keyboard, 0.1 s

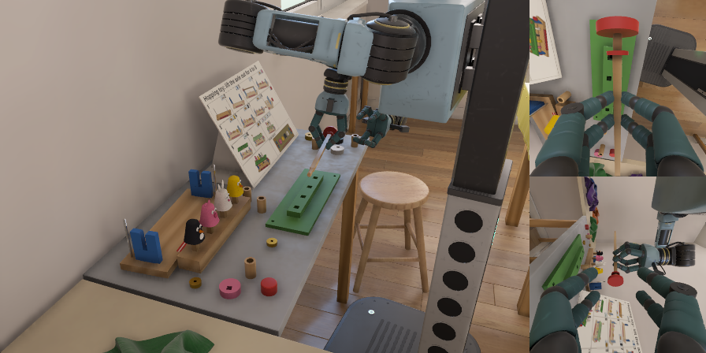R 275 493 1197, -62 -15 -77, 11 -99 10, 51, tips 19 -34 131, 19 34 131, -19 34 131, -19 -34 131. L 146 468 1060, -14 99 -8, 95 11 -30, 2, tips 18 9 130, 19 -10 131, -19 -9 131, -19 9 130. Base. Camera 631, -1 47 88, 100 3 0

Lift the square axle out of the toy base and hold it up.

L> d10 r1 w5 k1 e4 x2 thumb 0 1 1
